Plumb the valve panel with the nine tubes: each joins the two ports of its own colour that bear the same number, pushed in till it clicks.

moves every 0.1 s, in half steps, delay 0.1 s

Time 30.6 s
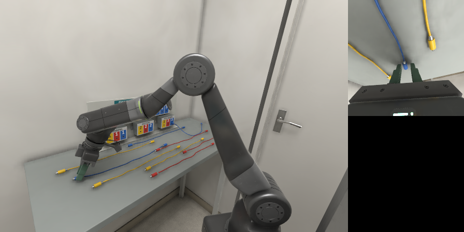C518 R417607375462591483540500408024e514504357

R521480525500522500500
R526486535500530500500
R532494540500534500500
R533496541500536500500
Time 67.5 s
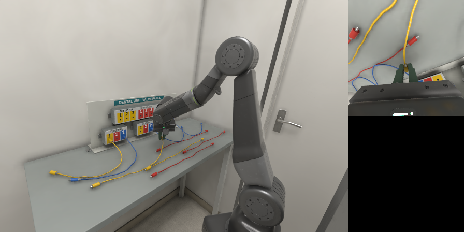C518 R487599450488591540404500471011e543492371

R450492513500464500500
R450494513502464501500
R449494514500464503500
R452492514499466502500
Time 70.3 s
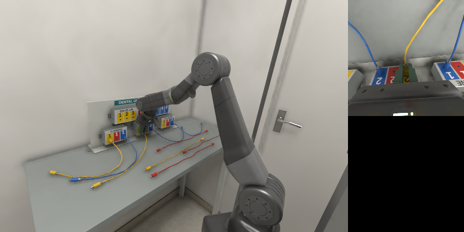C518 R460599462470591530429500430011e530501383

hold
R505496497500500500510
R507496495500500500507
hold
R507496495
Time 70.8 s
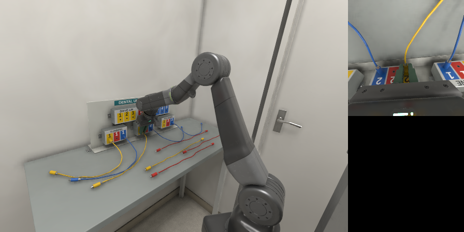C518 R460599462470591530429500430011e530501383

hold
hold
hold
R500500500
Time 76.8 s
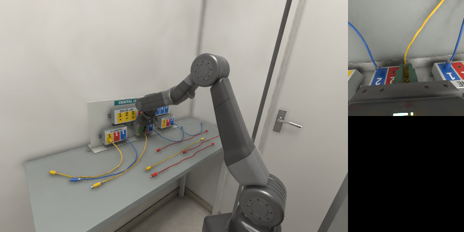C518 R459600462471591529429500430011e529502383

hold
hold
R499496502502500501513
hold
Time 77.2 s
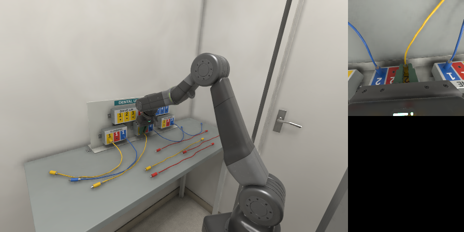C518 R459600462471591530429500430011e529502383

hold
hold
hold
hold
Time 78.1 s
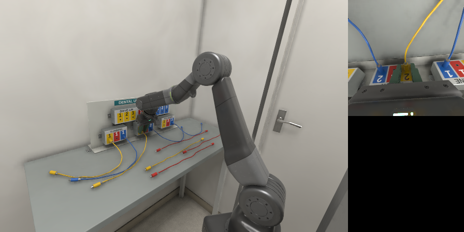C518 R460596461470590530430500429024e532500381

R523478482500482500500
R527490481499474502500
R529500478500468500500
R532502477500466500500
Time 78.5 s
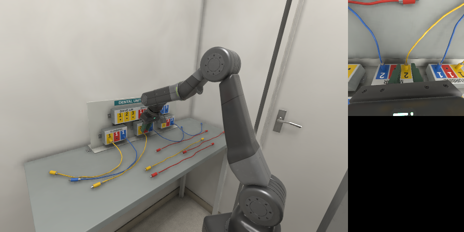C518 R466594457465590524444500417027e537497379

R532504477500464500500
R532504477500464500500
R532506477498464499500
R532504477498464499500
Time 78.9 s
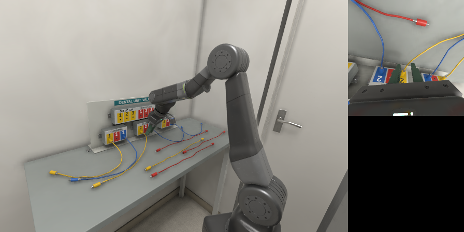C518 R472595452460590514468500405027e542495379

R532504477500464500500
R532504477500464500500
R532506477500464500500
R532506477500464500500
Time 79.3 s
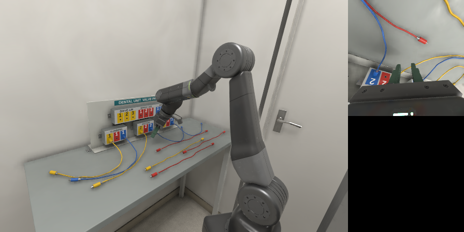C518 R479597448457590502495500400027e546494379

R532504477500464500500
R531504479500464500500
R532504477500464500500
R531506476500466500500
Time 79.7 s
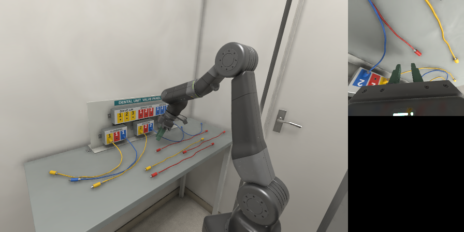C518 R485598443458590491522500402027e548493380

R532506477500466500500
R528508479498466499500
R520512480498472499500
R511516483500480500500
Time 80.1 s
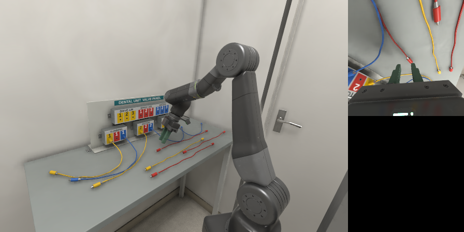C518 R491600439462590481545500411027e549494382

R505518488500488500500
R500514494
hold
R501500498
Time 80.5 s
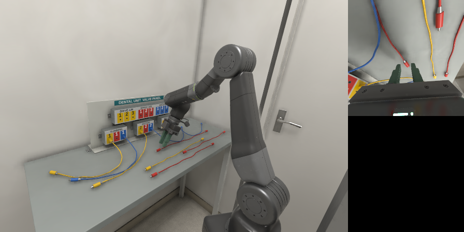C518 R491603437463590479550500413027e547495383

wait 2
R495508493
R489516488
R486524488
R485526490
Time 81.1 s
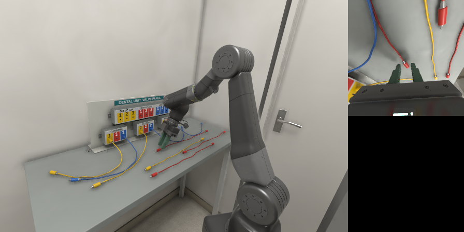C518 R489607436463591479549500413027e546495384

R489524491
R494516495
R498508496
R500502497502500501473
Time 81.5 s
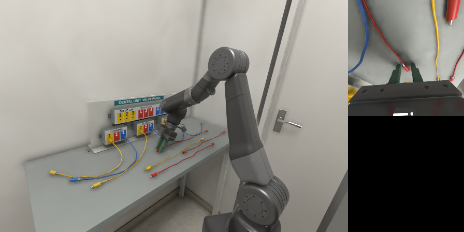C518 R487610435463591479549500413027e544497385

R500502497500500500500
hold
hold
hold
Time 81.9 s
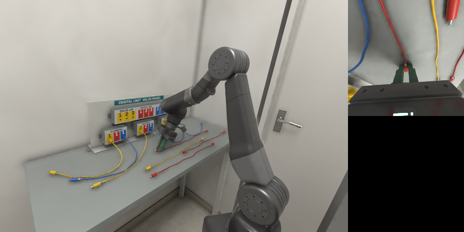C518 R487610435463591479549500413012e544496385

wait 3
R503496500
R504486501
R500470503500506500500
R493460502500514500500
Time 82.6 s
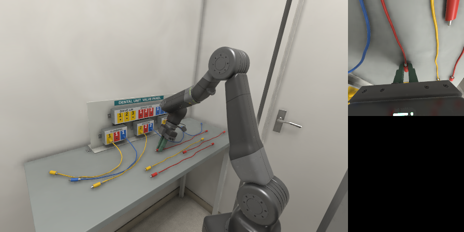C518 R487609435463591479549500413011e545496383

R480462499500522500500
R465470494502530501500
R457480492502534501500
R454486493500536500500
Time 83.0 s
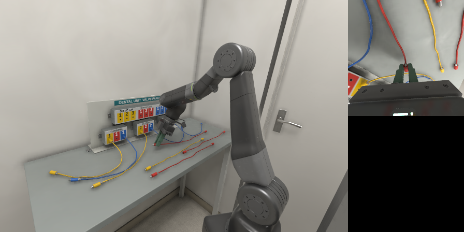C518 R482601435460591487532500405011e546493378

R455490494500536500500
R455490494500536500500
R454490493500536503500
R454490493500536503500
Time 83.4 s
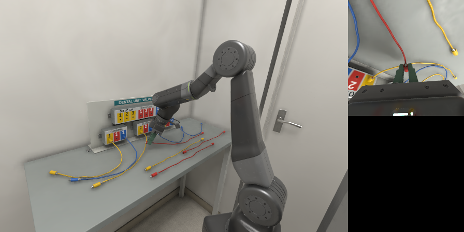C518 R471599434458591498505500400011e543493374

R455490494500536500500
R455490494500536500500
R454490493500536500500
R454490493500536500500
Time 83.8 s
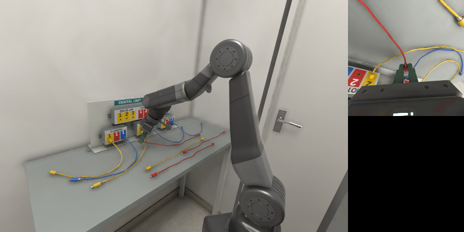C518 R461598432459591509477500403011e539494371

R455490494500538500500
R455490494502538501500
R454490493502536501500
R454492493500536503500
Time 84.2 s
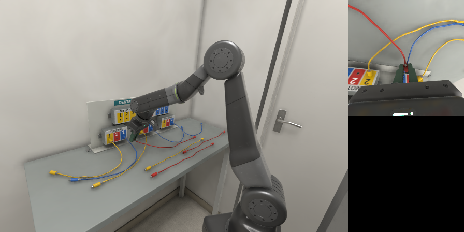C518 R450596431463591521451500413011e533496368

R456500497499534502500
R459508499500530500500
R466514506500522500500
R474516509500514500500
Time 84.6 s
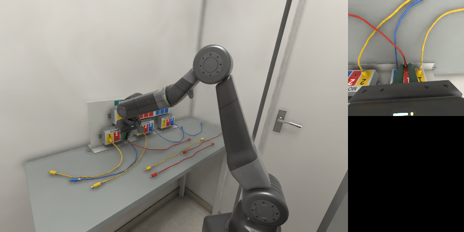C518 R440597430469591529432500427011e525500368

R483512511
R491506508
R499502504500500503500
R502498501
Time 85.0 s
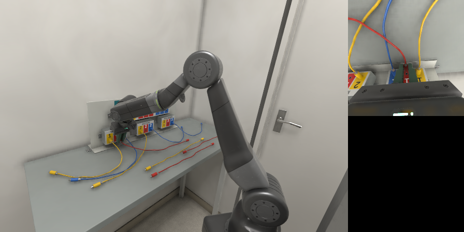C518 R437599433471591530429500430011e521502370

R503498500500500500500
hold
R501498498
hold
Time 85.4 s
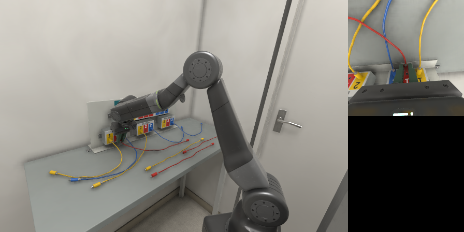C518 R437599433470591530429500430011e521502370

hold
R497496503
R492496509
R491498511
R491498511
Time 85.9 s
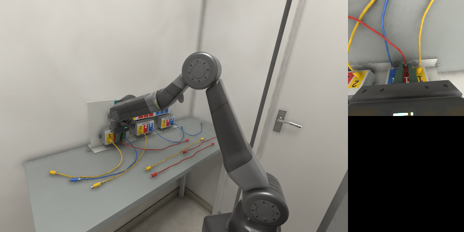C518 R435599434470591530429500430011e520503371

R488498514502500501500
R482498519505500504500
R477498525506500508500
R470498530508500509500
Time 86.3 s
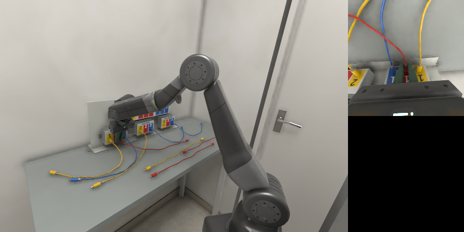C518 R434599436471591530429500430011e518505372

R472498526
R478498523
R486498514505500507500
R496498505502500504500
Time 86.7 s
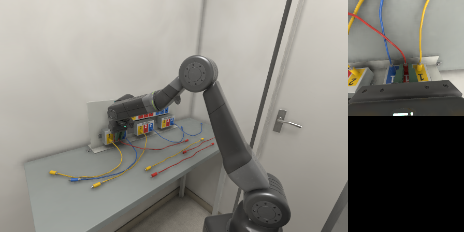C518 R433599436471591530429501430011e518505372

R501498498
R505498497500500503500
R505498497500500500500
R505498497
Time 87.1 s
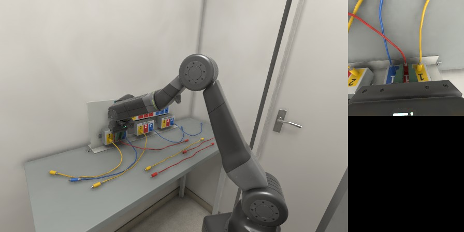C518 R433599436470590530429500430011e519504372

hold
hold
R505498497500500500513
hold
hold
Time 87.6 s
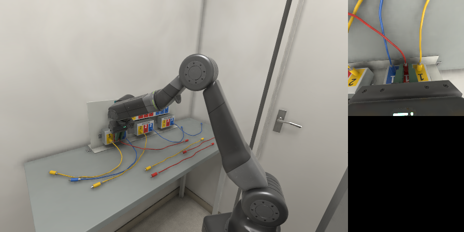C518 R433599436470590531429500430011e519504371

hold
hold
hold
R503494497
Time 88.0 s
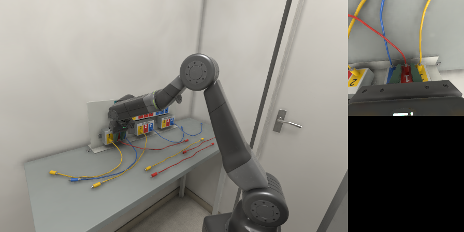C518 R434599436470590530429500430024e519504371

R504486495
R512478495500502500500
R524470497500504500500
R544472503500512500497
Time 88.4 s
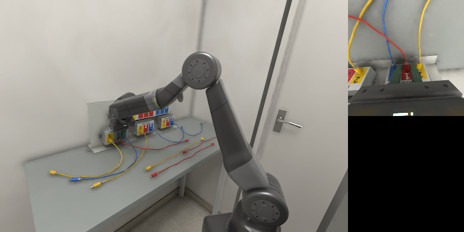C518 R436595435471590531428500431024e522502370

R565484516500522500500
R582496524500530500500
R593500529500536500500
R599502531500538500500
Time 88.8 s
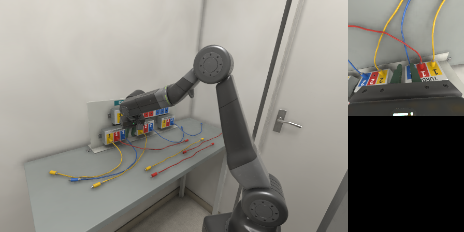C518 R453593440477590536415500448021e531497369

R598504533500538500500
R598506533500536500500
R598506533501536498500
R598504533501538498500
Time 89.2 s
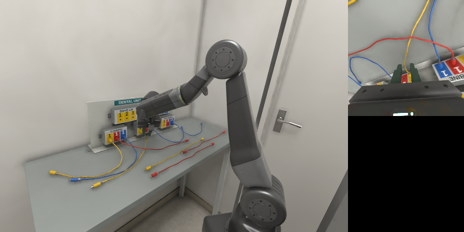C518 R474595447488590541404500473021e539494370

R598504533500538500500
R599504531500538500500
R599504531498536499500
R598504533498536499500
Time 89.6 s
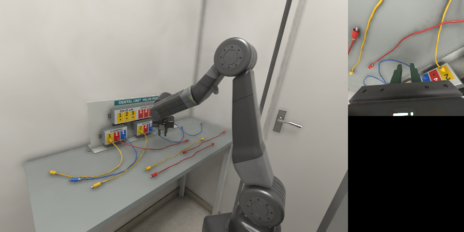C518 R495596454500591542400500501021e545492371

R599506534501538498500
R598504533501538498500
R598504533500538500500
R598504533500536500500
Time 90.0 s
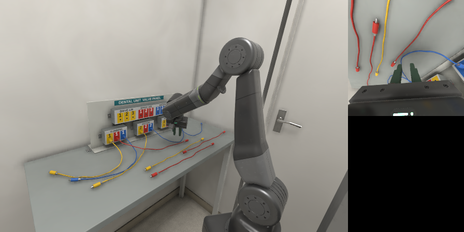C518 R517597462512591540405500530021e550491375

R599504531501536498500
R596504532501538498500
R596506532500538500500
R589510531500534500500
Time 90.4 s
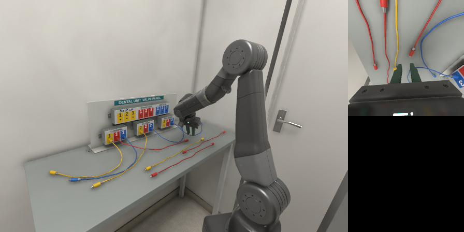C518 R538598469523591535417500555021e554492380

R576514528501526498500
R553516521501518498500
R531516513500510500500
R513512506
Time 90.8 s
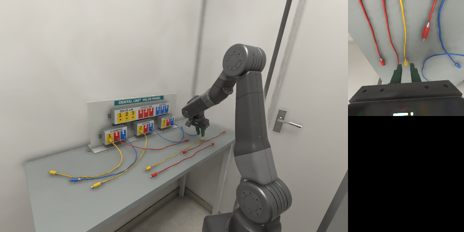C518 R551602474528591531426500567021e555494386

hold
hold
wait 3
R500498497
hold
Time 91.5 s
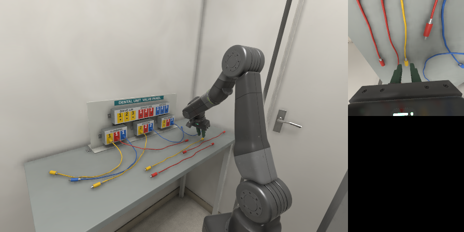C518 R551603474528591531426500567021e555494386

hold
hold
R503510503
R505520507
R508526509
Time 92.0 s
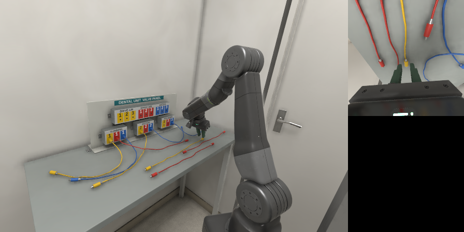C518 R551605475528591531426500567021e555495388

R509528508
R509524505
R505516504
R503506503
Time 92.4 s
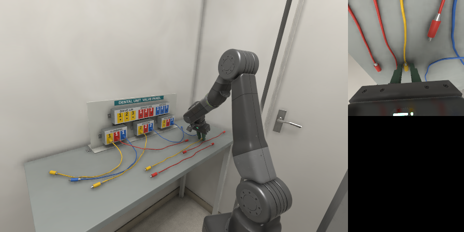C518 R553610477528591531426500567021e554497392

hold
hold
R503502500500500500479
hold
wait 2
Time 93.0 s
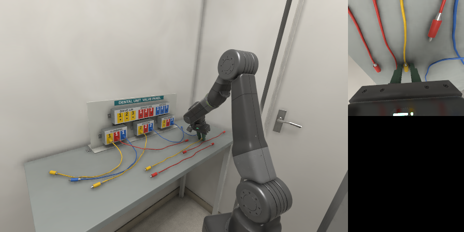C518 R553610477528591531426500567012e554497392

hold
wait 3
R500494497
R494486495
R485470493500494500500
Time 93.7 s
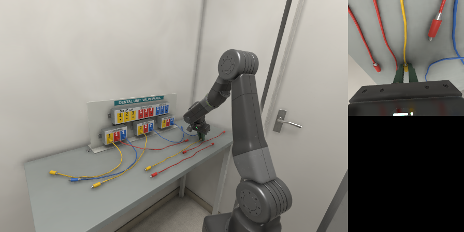C518 R552609476528591531426500567011e554496391

R478460495500486500500
R467464501500476500500
R461474506500468500500
R457484508500464500500
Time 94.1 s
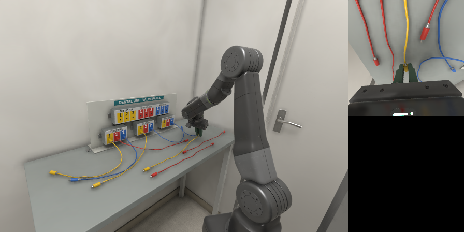C518 R545602477523591535416501554011e554494386

R455490509502462501500
R455494509502462501500
R455494509500462500500
R454494511500462500500
